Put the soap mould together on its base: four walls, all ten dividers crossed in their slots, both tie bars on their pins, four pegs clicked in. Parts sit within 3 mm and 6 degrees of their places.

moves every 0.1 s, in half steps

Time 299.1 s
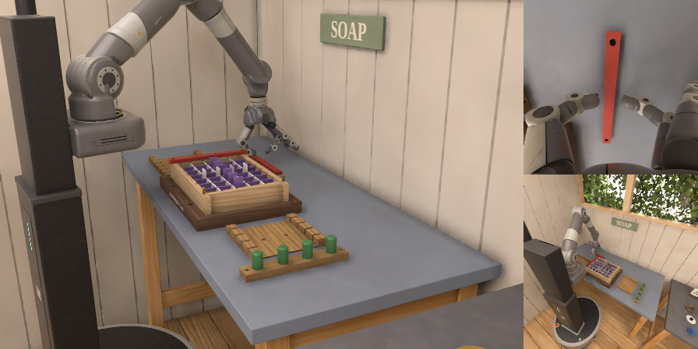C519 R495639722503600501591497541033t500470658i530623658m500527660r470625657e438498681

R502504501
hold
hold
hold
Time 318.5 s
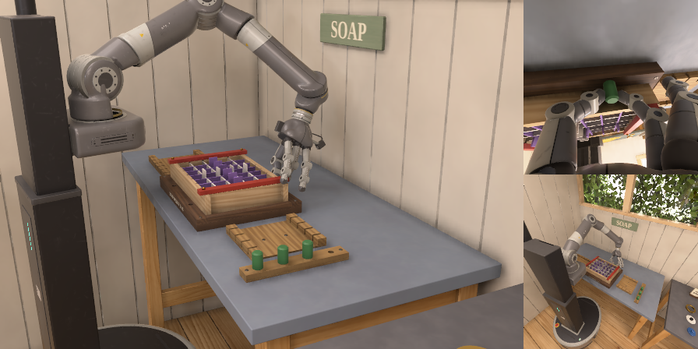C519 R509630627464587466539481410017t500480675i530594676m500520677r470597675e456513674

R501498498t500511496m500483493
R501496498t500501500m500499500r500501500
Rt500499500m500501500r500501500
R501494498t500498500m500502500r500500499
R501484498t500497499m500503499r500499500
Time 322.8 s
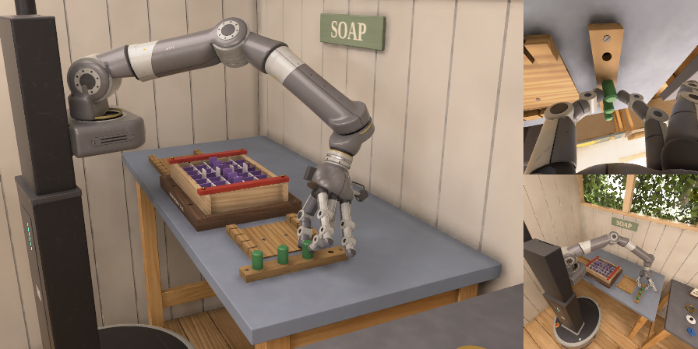C519 R523633527464586463538477410022t500476676i530619662m500521679r470624658e480533613

Rt500511495i500502498m500482492r500497502
Rt500519491i500498501m500471485r500494505
R500500500t500522491i500495504m500469485r500491507
R500492500t500522491i500495504m500469485r500493506
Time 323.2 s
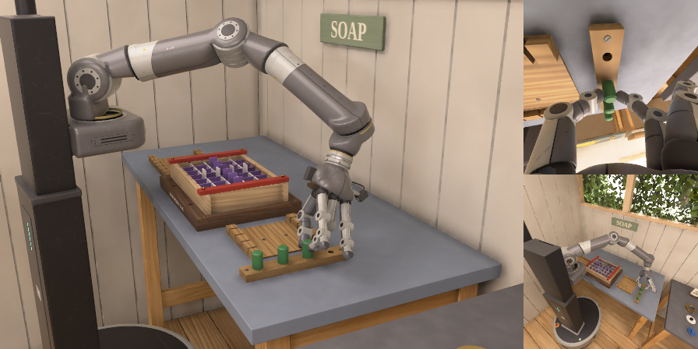C519 R523633527464586463538477410018t500477675i530614666m500518677r470615665e480533612

R500480500i500496503r500495504
R499456502i500497502r500497502
R500430504
R496412519
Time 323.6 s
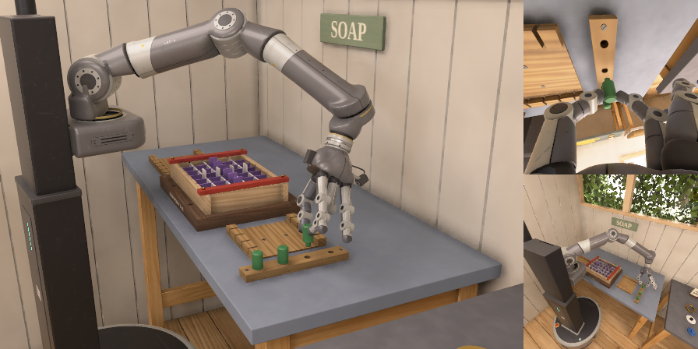C519 R522621528464586463538477410018t500477675i530609670m500518677r470609670e478527614

R492406537i500498501r500498501
R486416564
R481440591501500503500i500497502r500497502e474446575
R478466608i500496502m500470486r500496502
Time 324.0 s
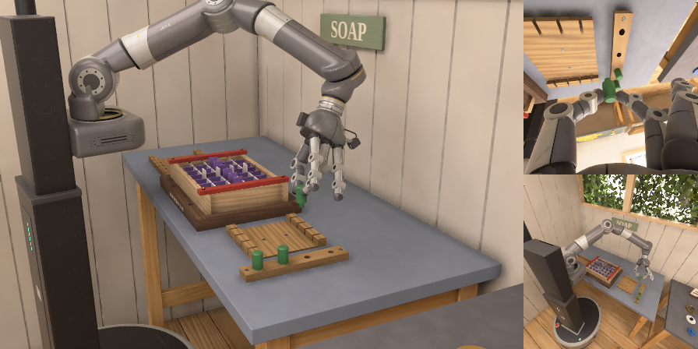C519 R519605544465586463539477411018t500478675i530606671m500518677r470606671e473513626

R476488616
R474496619
R475500622502500504500i500497502r500497502
R475502625i500496502r500496502
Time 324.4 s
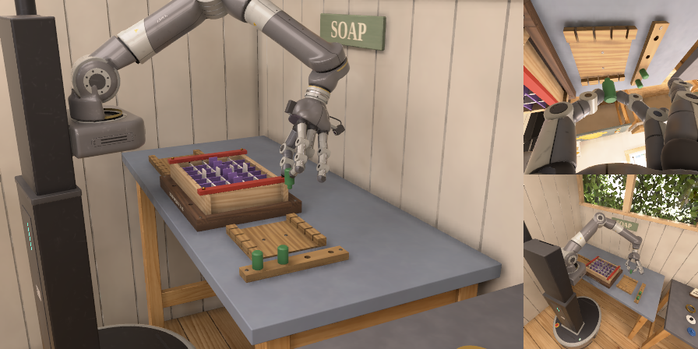C519 R514604567465586463539478411018t500478675i530603673m500518677r470603673e465504644

R475502622
R475502622i500499500r500499500
R475500622503502502500i500499500r500498501
R475500622i500498501r500497501
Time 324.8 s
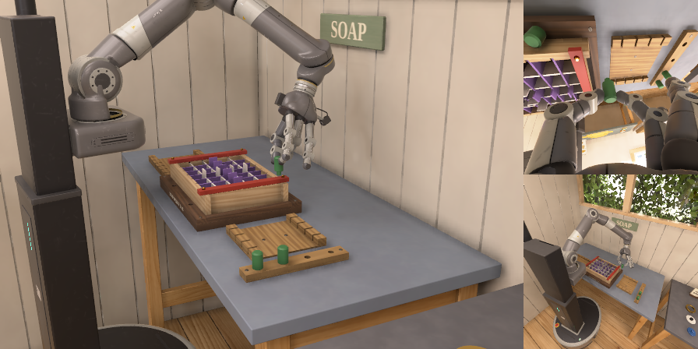C519 R509604594464586464539479410018t500478675i530599675m500518677r470599675e455499658

R475502622
R474502624i500497501
R475500622r500498501
R476500620502500504500
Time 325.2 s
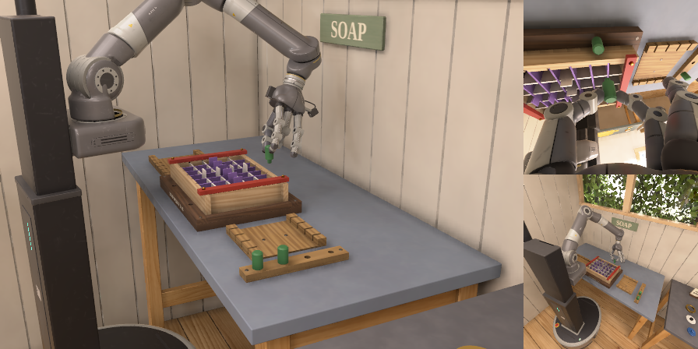C519 R502604625464586464539479410018t500478675i530595676m500518677r470595676e445496670

R476502620
R476502620
R476504620502500501500e466506542
R477516610e476516541
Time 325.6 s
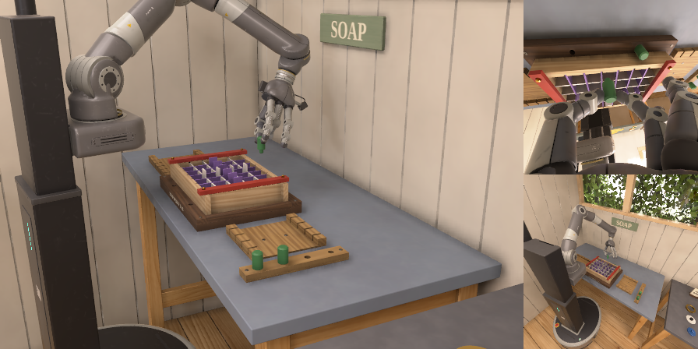C519 R497605651463586465539480410018t500478675i530595676m500518677r470595677e437496679

R481538596e488526537
R486560571e500536532
R489576547503500502500e511544529
R495570525
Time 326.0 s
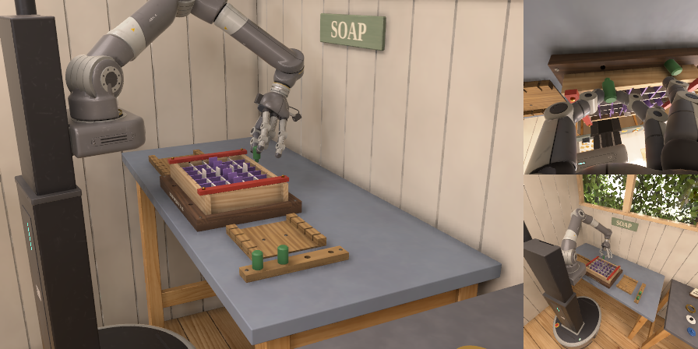C519 R494619666462586465540481410018t500478675i530595676m500518677r470594677e436504687

R499550509
R501526498
R501508498
R500502500501500498500
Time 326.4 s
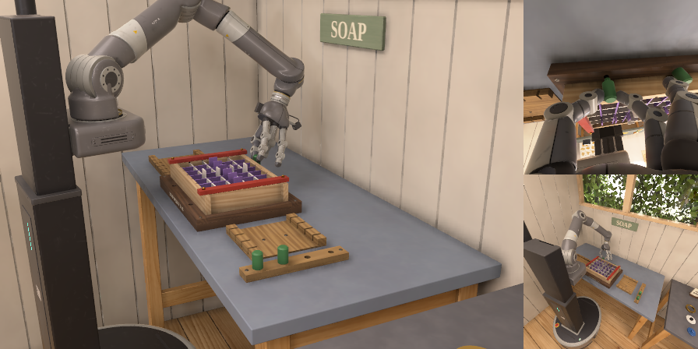C519 R494624666462586466540482410018t500478675i530595676m500518677r470594677e439508689

R500500500
hold
hold
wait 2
R499500497
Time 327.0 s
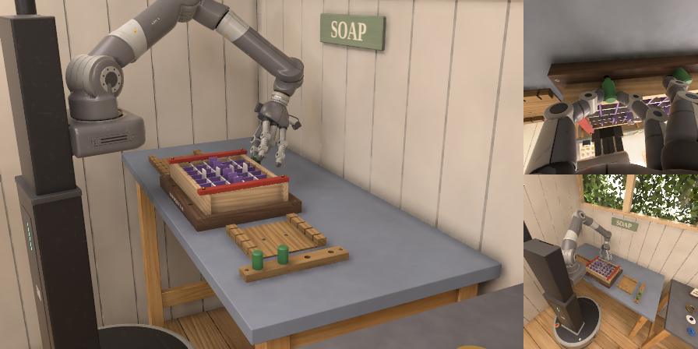C519 R494624666463586466540482410018t500478675i530595676m500518677r470594677e438508689

hold
hold
hold
R496500500
R492502498
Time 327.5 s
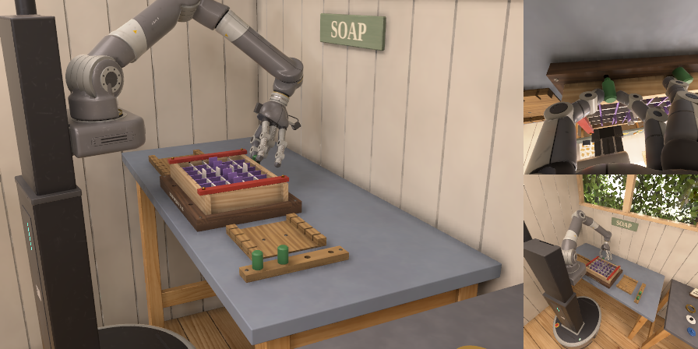C519 R493624666463586466540482410018t500478675i530595676m500518677r470594677e438508689

R494504499503502499500
R497506501
R500508500500500500500
R500510500
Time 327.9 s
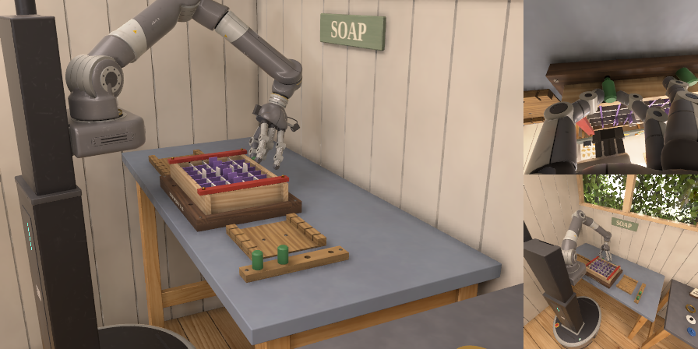C519 R492625665463587467539482410018t500478675i530595676m500518677r470594677e438508689

R500510500
R501510498
hold
hold
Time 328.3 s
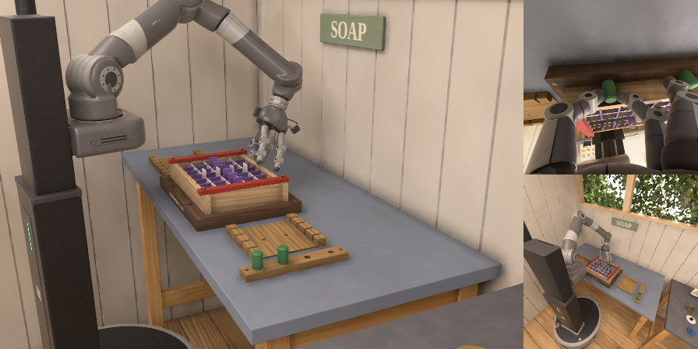C519 R493627665463587467539482410018t500478675i530595676m500518677r470594677e439509689

hold
R498512499
R498520499t500522490i500499500m500471487
R498522499
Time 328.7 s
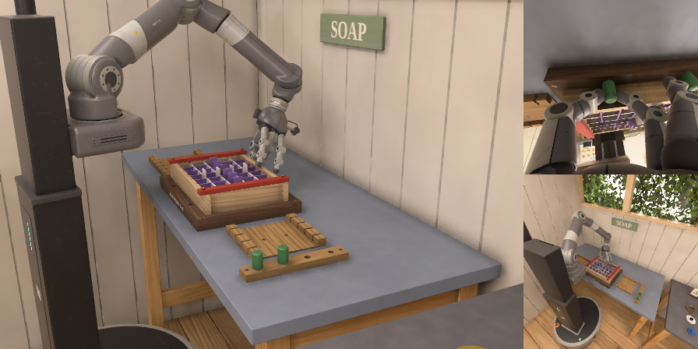C519 R493629665463587467539482410017t500478674i530595676m500519677r470594677e439510689

R498524499
R499520497
R499514497t500519492m500468485r500499500
R499506497
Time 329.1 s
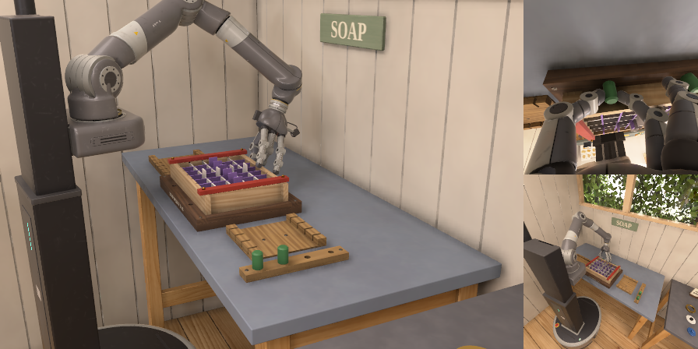C519 R492630666463587467539482410017t500479674i530594676m500520677r470596676e439511690

R499498497
R501496498
R501498498
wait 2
R501498498t500510497m500483494
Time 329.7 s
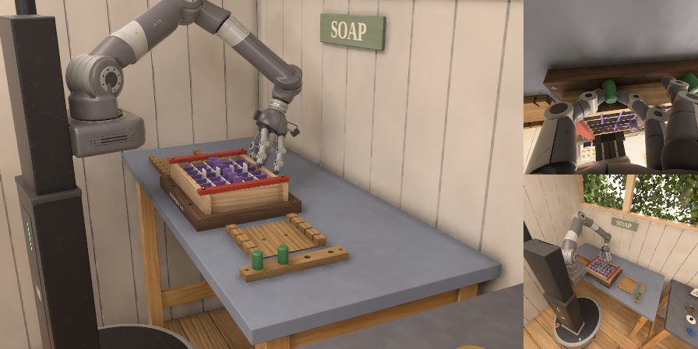C519 R492630666463587467539482410017t500478674i530594676m500519677r470595676e439510689

R501496498t500501500m500499500
Rt500499500m500501500
R499494497t500498499m500502499
R498482499t500497499m500503499
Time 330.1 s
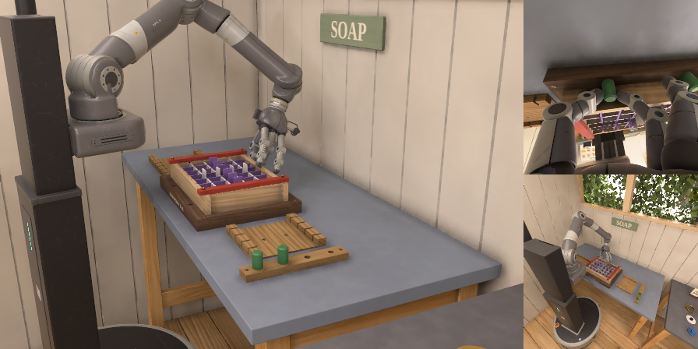C519 R492628665463587467539482410023t500475675i530594676m500521677r470595676e439510689

R500466500i500502499m500504500r500502499
R500440500
R500424500t500499501i500511495r500511494
R500434500t500498501i500516491m500502501r500516491
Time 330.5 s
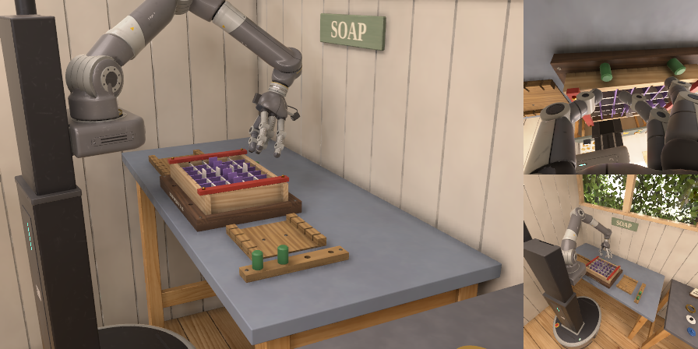C519 R493617665463587467539482410027t500474674i530598675m500524677r470598674e435502686

R500458500t500498501i500521488m500502501r500516490
R500482500t500498501i500518488r500514491
Ri500513491r500511492
R500498500i500506495m500501500r500508494
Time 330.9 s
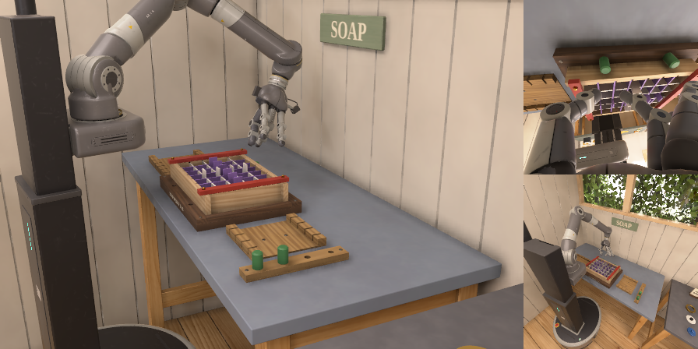C519 R493611665463587467539482410031t500472676i530621660m500526678r470618662e434499685

Ri500504496r500507494
R500500500r500505496
B494500497
Ri500504496r500502499 B483500490
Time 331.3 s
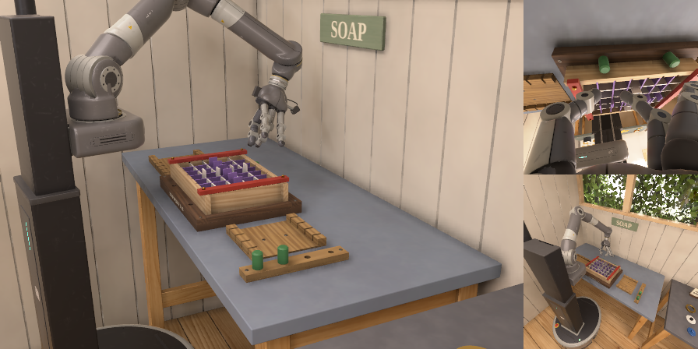C519 R492611665462587467539482410032t500471676i530621660m500527678r470624657e433500684

B472500483
Ri500505496 B461501477
Ri500505496 B452501471
Ri500503497 B445502468
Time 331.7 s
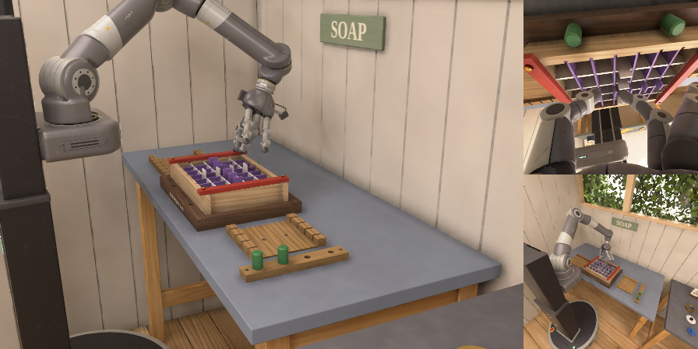C519 R481611648460586469533482407032t500471676i530624657m500527678r470625657e424500672

B441502465
R499500497 B438502465
B436502464
B438502464
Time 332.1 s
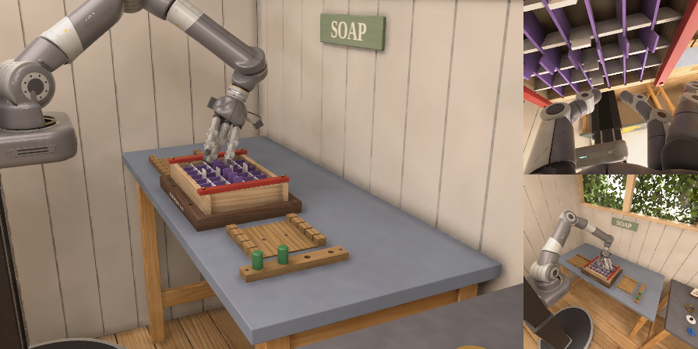C519 R460611622457587474522482404032t500471676i530622659m500527678r470625657e406500652

B442502467
B448502471
B456501475
B466501481
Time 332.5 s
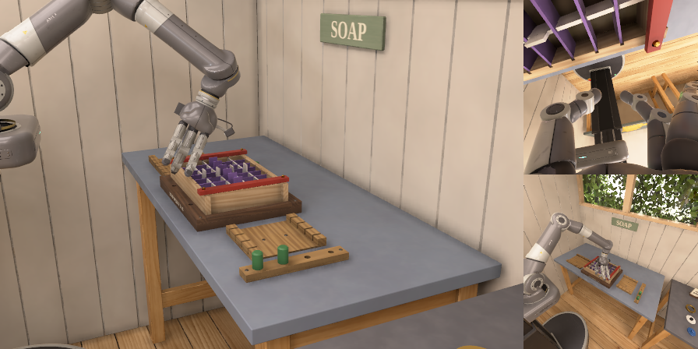C519 R438611600455587479512483402032t500471676i530622659m500527678r470625657e390500637

B477501487
R503502502 B488500494
R502500504
hold
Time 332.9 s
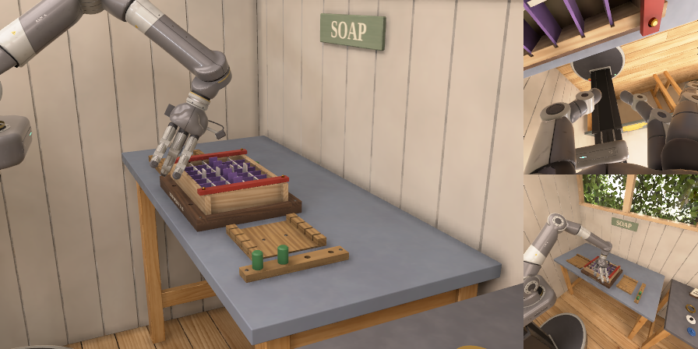C519 R435611597455587480510482402032t500471676i530622659m500527678r470625657e384499633

hold
hold
hold
hold
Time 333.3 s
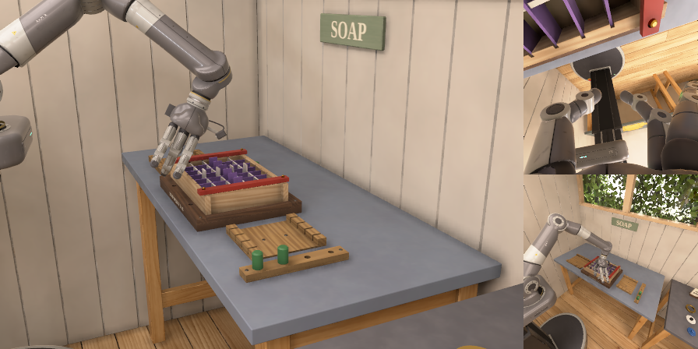C519 R435611597455587479510482402032t500471676i530622659m500527678r470625657e385499633

hold
hold
R500498500e497502498
Re495506497
Re492510498
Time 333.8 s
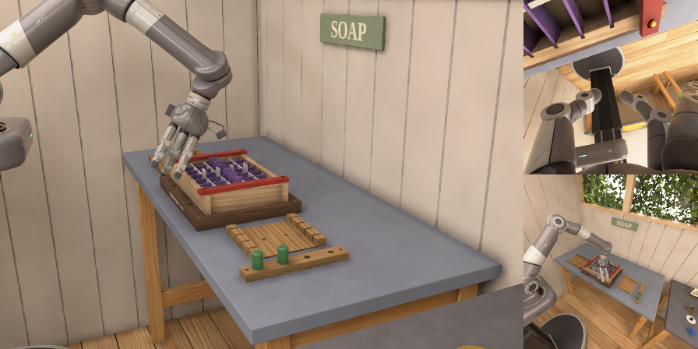C519 R435611597455587479510482402032t500471676i530622659m500527678r470625657e384500633

Re492512498
Re491512495
Re490514494
R500498500e490518494
